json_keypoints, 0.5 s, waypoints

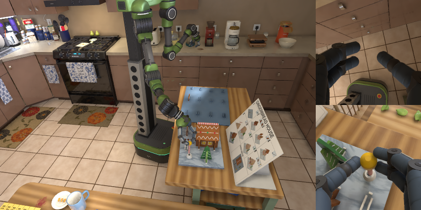R 607 -737 130, 51 -57 -64, -72 -69 4, 16, tips 0 -18 145, 12 15 146, -12 15 147. L 228 573 206, -26 48 -84, 95 -1 -30, 24, tips 0 21 145, 12 -20 147, -12 -20 146. Base. Camera 833 -1500 942, -38 72 -57, 90 43 -6
{"right": {"points": [545.3, -669.1, 207.1, 619.9, -724.9, 129.3, 593.7, -750.1, 130.8], "thumb": [0.0, -18.2, 145.3], "index": [11.5, 15.1, 146.4], "middle": [-11.5, 15.4, 146.6]}, "left": {"points": [259.6, 514.9, 306.3, 249.3, 572.5, 199.3, 207.6, 573.2, 212.6], "thumb": [0.0, 21.0, 145.3], "index": [11.5, -19.6, 146.9], "middle": [-11.5, -20.3, 146.3]}, "base": [0.0, 0.0, 0.000]}

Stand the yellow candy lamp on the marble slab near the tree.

{"right": {"points": [545.2, -671.3, 199.9, 616.4, -730.4, 122.7, 600.9, -745.6, 123.2], "thumb": [0.0, -13.5, 143.9], "index": [11.5, 11.5, 145.3], "middle": [-11.5, 11.6, 145.4]}, "left": {"points": [259.6, 514.9, 306.4, 249.5, 572.4, 199.3, 207.4, 573.1, 212.7], "thumb": [0.0, 21.6, 145.4], "index": [11.5, -19.5, 146.8], "middle": [-11.5, -20.4, 146.3]}, "base": [0.0, -0.2, 0.000]}
